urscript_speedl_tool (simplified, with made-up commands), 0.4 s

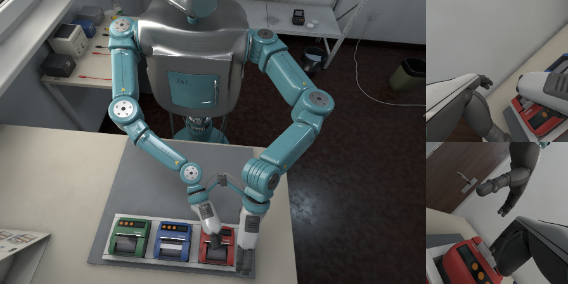R 41 731 90, 19 82 -54, 28 -57 -77, 0, tips 21 44 81, 18 48 125, 6 44 75. L 103 667 93, -2 100 -4, 9 4 100, 96, tips 15 28 113, 21 -122 113, 4 -122 115. Base. Camera 830, 3 85 52, 100 -4 0

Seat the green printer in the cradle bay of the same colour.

right: speedl(in_tool([0.001, -0.005, 0.001, 0.00, 0.00, 0.00]), a=5)
right: rq_move(255)
right: set_thumb([0.000, 0.000, 0.000])
right: set_index([0.000, 0.000, 0.000])
right: set_middle([0.000, 0.000, 0.000])
left: speedl(in_tool([0.000, 0.000, 0.000, 0.00, 0.00, 0.00]), a=5)
left: rq_move(0)
left: set_thumb([0.000, 0.000, 0.000])
left: set_index([0.000, 0.000, 0.000])
left: set_middle([0.000, 0.000, 0.000])
set_base([0.000, 0.000, 0.000])
